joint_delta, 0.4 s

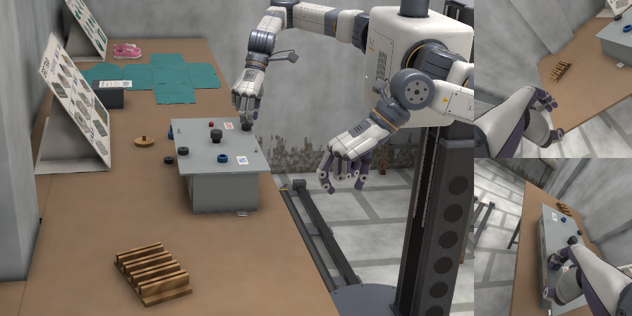R joints 92 60 -98 128 79 -48 13, 438 -126 133, 1 0 -100, 52 85 1, 39, tips 15 19 124, 24 72 125, 5 73 125, -10 40 66, -21 39 60. L joints 104 111 -89 124 85 -68 14, 379 481 218, 0 0 -100, -100 0 0, 42, tips 15 -18 124, 24 -76 126, 7 -75 126, -10 -40 66, -22 -40 59. Torso joints 656. Base. Camera 792 1525 752, -17 -90 -40, -98 18 3

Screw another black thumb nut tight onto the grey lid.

R491446506516447484588504t499499500i500504501m502505501r500500500l500500500 L499497499497499501501499t500500500i500500500m500500500r500501499l500500499 B500500500
